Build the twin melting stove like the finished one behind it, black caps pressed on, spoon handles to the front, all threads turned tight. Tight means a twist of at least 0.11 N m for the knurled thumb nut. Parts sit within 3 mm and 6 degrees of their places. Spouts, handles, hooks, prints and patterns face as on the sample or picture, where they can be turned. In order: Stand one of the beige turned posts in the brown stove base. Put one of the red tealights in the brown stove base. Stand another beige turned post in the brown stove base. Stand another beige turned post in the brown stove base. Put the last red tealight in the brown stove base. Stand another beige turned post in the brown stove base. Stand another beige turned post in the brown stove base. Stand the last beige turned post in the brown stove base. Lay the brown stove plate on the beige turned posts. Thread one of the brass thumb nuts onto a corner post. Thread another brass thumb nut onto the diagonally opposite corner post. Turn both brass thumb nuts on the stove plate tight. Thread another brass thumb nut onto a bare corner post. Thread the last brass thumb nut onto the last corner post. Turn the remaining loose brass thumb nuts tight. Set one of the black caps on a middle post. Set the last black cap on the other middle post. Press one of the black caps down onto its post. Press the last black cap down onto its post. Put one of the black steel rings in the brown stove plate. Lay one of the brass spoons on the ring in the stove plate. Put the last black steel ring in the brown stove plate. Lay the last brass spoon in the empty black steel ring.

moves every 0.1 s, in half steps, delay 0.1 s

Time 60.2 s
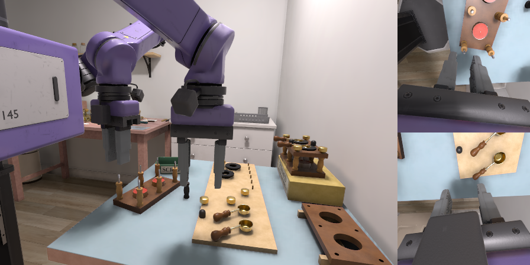C512 R503540337500600500600500491045e450462276 L457540365500600500589500454025e463452442

hold
L500500500
hold
B500500504
B500500515
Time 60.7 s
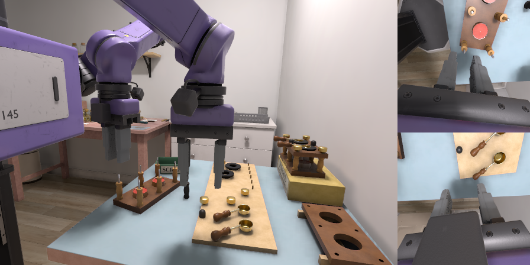C512 R503540337500600500600500491045e450462276 L457540365500600500589500454025e463452442

B500500532
L501500503 B500500549
R500500504 B500500563
R500500504 L500500504 B500500572
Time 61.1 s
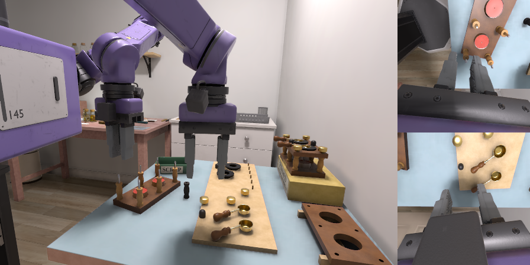C512 R505540348500600501600500500045e457462281 L457540372500600500593500462025e457452448

R499500504 B500500576
B500500575
B500500569
B500500560
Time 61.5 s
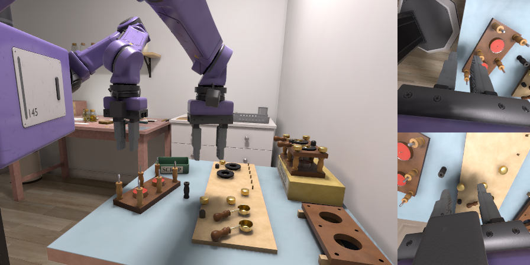C512 R507540375500600500598500521045e473462298 L455540388500600500598500482025e440452462

B500500547
R500498497 B500500532
hold
R501500494 L502500496
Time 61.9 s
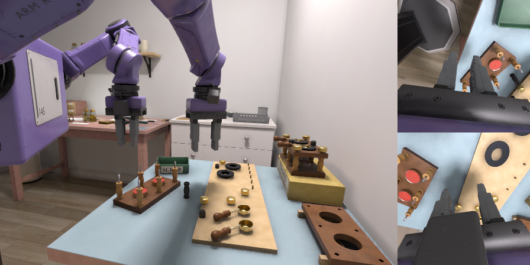C512 R506540390500600500595500532045e482462312 L453540397500600500600500494025e427452469

hold
hold
hold
hold
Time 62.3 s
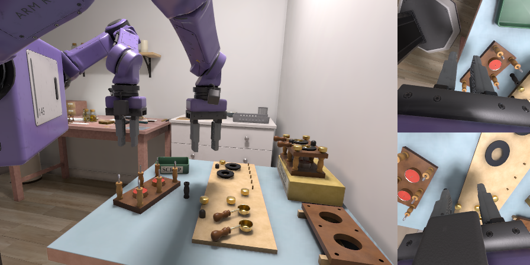C512 R506540389500600500595500532045e483462312 L453540396500600500600500494025e426452469

R519500482500504500540
R542500460500508500540
R572502433500516500539
R592502417500520500500e502520452
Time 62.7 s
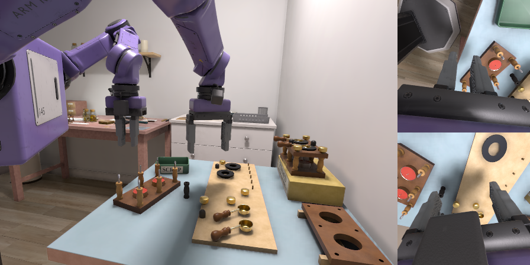C512 R509540386500600500595500530088e483462311 L453540396500600500600500494025e426452469

R605504407500524500500
R608504402500526500500
R608504402499528498500
R607504400499530498500e502522470
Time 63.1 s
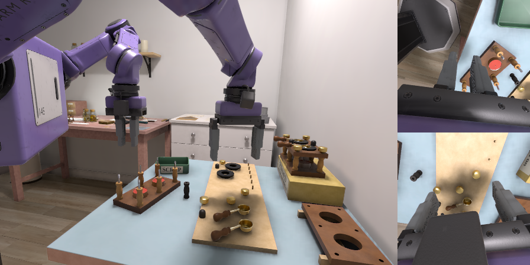C512 R523540374500600501598500519093e483465303 L453540396500600500600500494025e426452469

R608502402499530498500e505524481
R610502400500530500500e507528487
R610502400499530498500e510530497
R610504400499530498500
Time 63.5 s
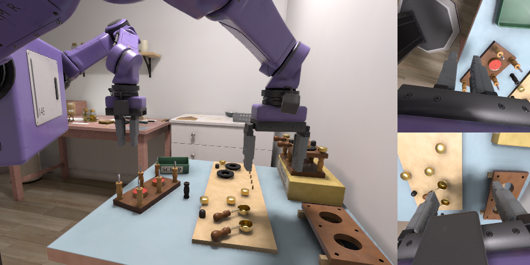C512 R540540358500600500600500503093e483469299 L453540396500600500600500494025e426452469

R605510404499528498500
R600518411499524498500
R575532431499518498500
R551542456499514498500
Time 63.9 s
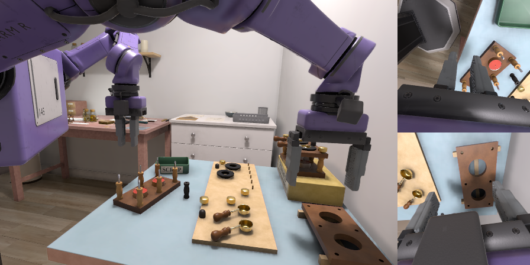C512 R557542343500600500599501488093e486474301 L453540396500600500600500494025e426452469

R525534477
R511520491
hold
hold
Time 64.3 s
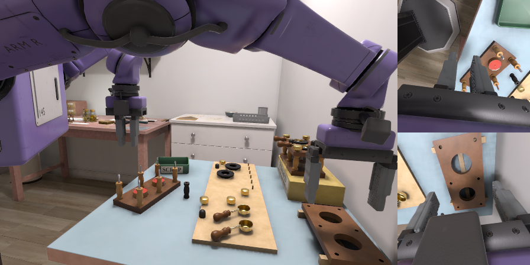C512 R564547337500600500598500481093e487479304 L453540396500600500600500494025e426452469

hold
R501540502
R503576500
R500590500
R502574499
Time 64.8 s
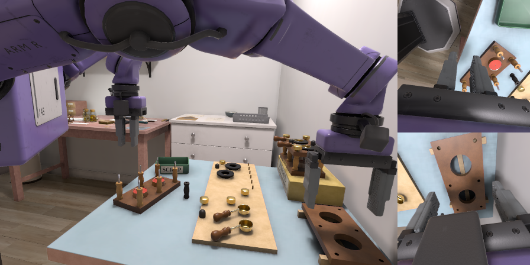C512 R564552337500600500598500481093e488481305 L453540396500600500600500494025e426452469

R500542500
hold
hold
R500500500500500500475
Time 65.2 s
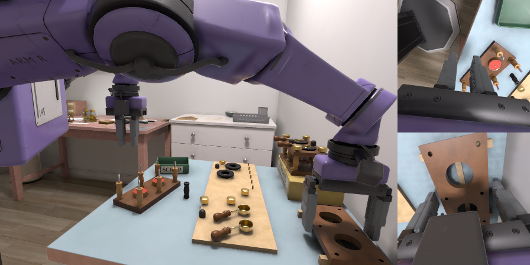C512 R564561337500600500598500481093e489485306 L453540396500600500600500494025e426452469

R500500500
hold
hold
R500494500 L501500504500498500500
R500462500e499490493 L505500522500490500500
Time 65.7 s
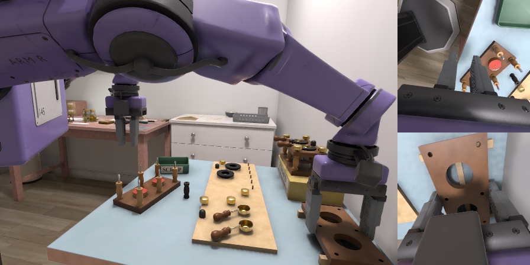C512 R564561337500600500598500481079e489485306 L453540396500600500600500494025e426452469

R497424503 L513500544500480500500
R484394508500502500500 L517498566500470500500
R461386519500506500500 L521498576500464500500
R428410532500508500500 L519498574500466500500
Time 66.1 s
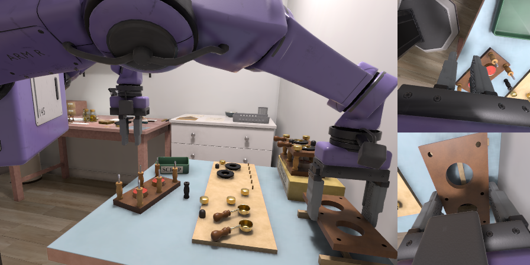C512 R564555337500600500598500481079e488481304 L454540400500600500600500500025e424452473

R403442545500510500500 L518498563500470500500
R384472553500510503500e465448444 L513498541
R376490557500512503500e468460451
R372498558500512503500
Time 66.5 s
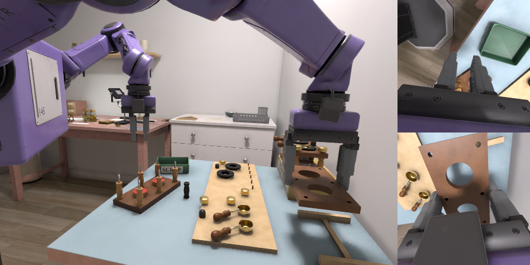C512 R551541343501600500597499477079e483470296 L457540412500600500598500519025e418452479

R370500559501512502500
R370502559501512502500
R369500560501512502500 L498500501
R370502559500512503500e482468497
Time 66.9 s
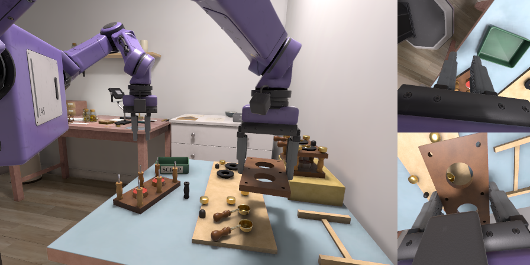C512 R534540351501600500596499471079e478464291 L458539413500600500598500521025e417452479

R371500561500512503500e485468507
R371502561500512503500e487468513
R371500561500512500500e488464523
R370502559500512500500 L500500500
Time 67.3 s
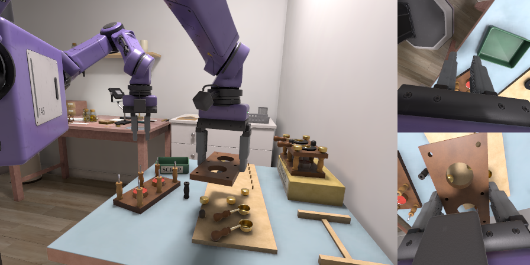C512 R511541362500600500593500464079e476459291 L458540413500600500598500520025e417452479

R371500561500512500500
R373500559501512502500
R381500556501510502500
R399502546501508502500e493470545
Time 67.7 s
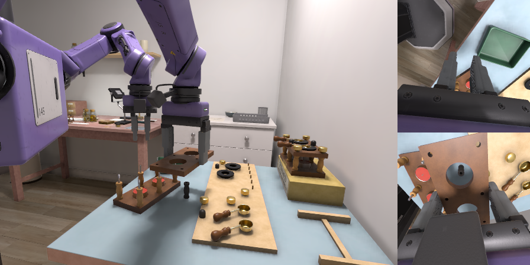C512 R494541370501600500591499459079e474452297 L458540413500600500598500520025e417452479

R421502536e495480538 Le503504503
R451500522
R473500511
R491500505
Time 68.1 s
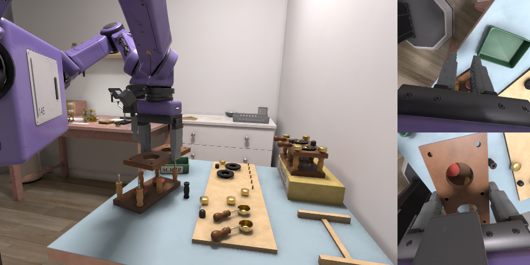C512 R477541378501600500589499455079e472448303 L458540413500600500598500520025e417452479

hold
hold
hold
R485504494
R472510491
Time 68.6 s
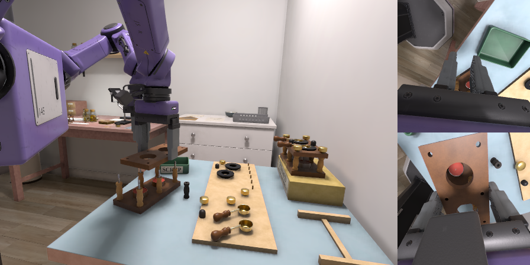C512 R476541379500600500589500455079e472448304 L458540413500600500598500520025e417452480

R468518490
R477526493
R486526496
R494524499
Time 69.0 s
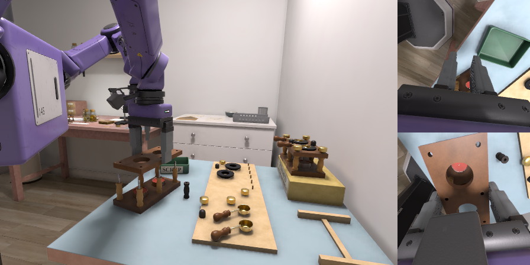C512 R472543377501600500589500455079e472447304 L458540413500600500598500520025e417452480

R497520500
R500520500e511512507
R500526500
R500532500500502500500
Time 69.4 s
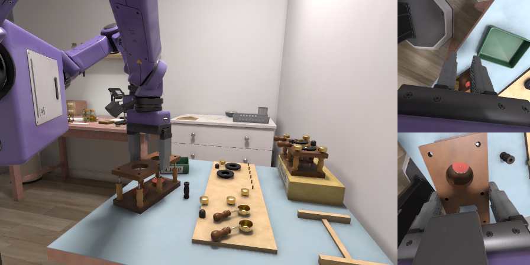C512 R472547377500600500589500455079e473448306 L458540413500600500598500520025e417452480

R500530500
R500522500500502500514
R500512500500500500500
hold
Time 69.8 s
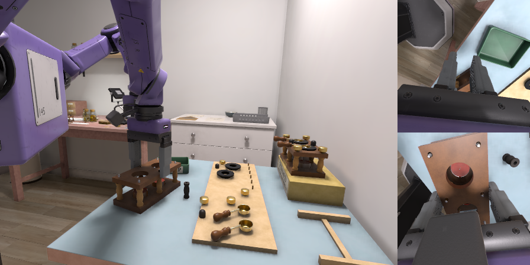C512 R472552377500600500589500454079e475450308 L458540413500600500598500520025e417452480

hold
hold
hold
R500494500
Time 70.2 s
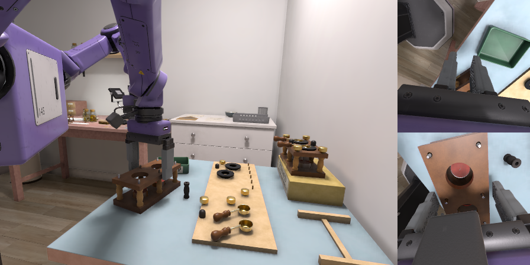C512 R472552377500600500589500454093e475450308 L458540413500600500598500520025e417452480

R499472498
R500448500
R507432502e479482471
R514432504e481486474
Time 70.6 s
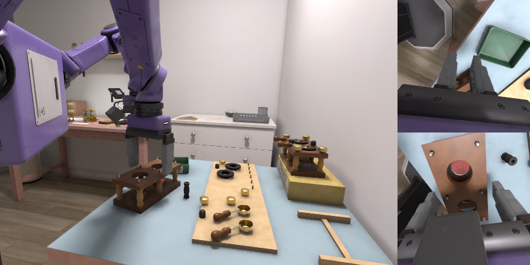C512 R472549377500600500589500454093e474449307 L458540413500600500598500520025e417452480

R523450507
R528470509
R523486507
hold
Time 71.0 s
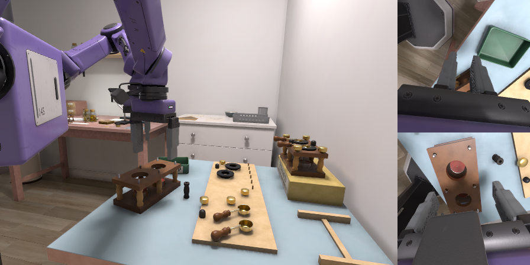C512 R475540378500600500589500454093e471447303 L458540413500600500598500520025e417453480

hold
hold
hold
B500500496
B500500485
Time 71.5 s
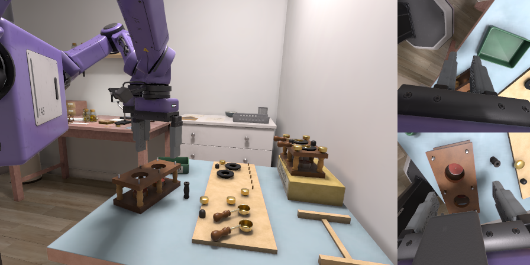C512 R476539378500600500589500454093e472447303 L458540413500600500598500520025e417453480

B500500469
R500500497 L500500497 B500500452
B500500438
L502500496 B500500429
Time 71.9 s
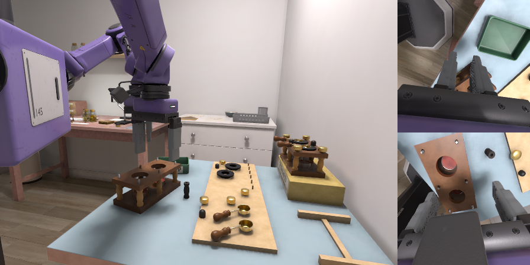C512 R477539374500600500586500450093e467447297 L460540409500600500599500515025e425453477

R500500497 B500500424
B500500423
B500500426
B500500434
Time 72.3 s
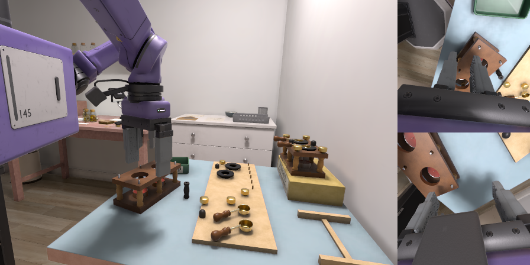C512 R475540354500600500575500434093e450447281 L466540393500600500600500496025e446453465

B500500445
B500500460
B500500476
R501500503
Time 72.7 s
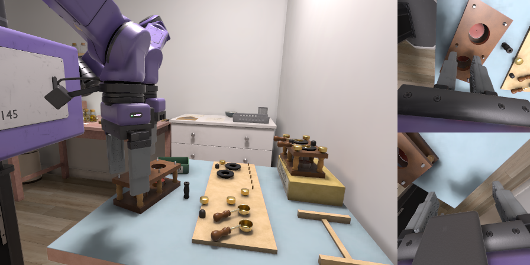C512 R471540337500600500561500421093e434447271 L469540376500600500597500477025e460452453

R500500504 L500500504
hold
hold
hold
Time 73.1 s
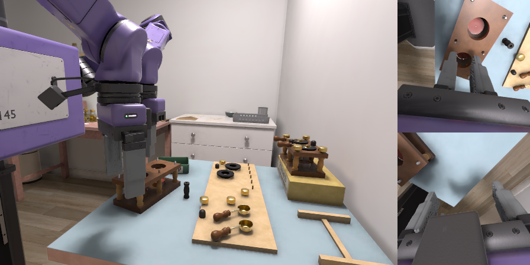C512 R470540336500600500560500420093e433447271 L469540375500600500597500475025e462453452

hold
L525500498500498500506
L554502498
L591502498500496500500
